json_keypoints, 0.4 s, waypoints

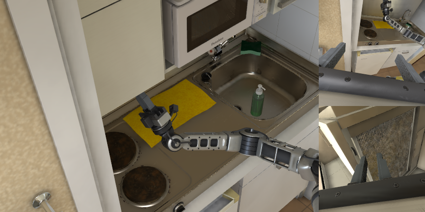R 651 -383 1298, 52 -28 81, 58 -57 -58, 22. L 436 330 1296, 34 -88 -34, -93 -37 3, 110. Camera 433 651 2306, 10 -69 -71, -99 -10 -5
{"right": {"points": [588.6, -349.0, 1201.2, 638.9, -370.8, 1309.9, 663.2, -394.9, 1285.8]}, "left": {"points": [395.5, 435.7, 1337.0, 375.4, 306.3, 1298.7, 496.2, 354.1, 1294.3]}}

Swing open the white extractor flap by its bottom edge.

{"right": {"points": [592.2, -349.8, 1221.6, 642.0, -370.9, 1330.8, 666.4, -395.2, 1306.9]}, "left": {"points": [395.6, 435.8, 1336.9, 375.6, 306.4, 1298.5, 496.3, 354.3, 1294.1]}}
